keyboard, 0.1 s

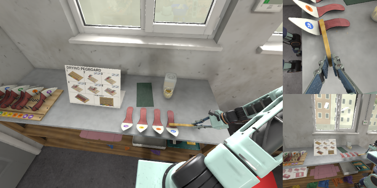R 365 726 354, -52 84 19, 7 -18 98, 13. Base. Head 6 49. Camera 763, 0 75 66, 100 0 0

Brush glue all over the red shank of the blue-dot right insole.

> a7 r2 w1 x3
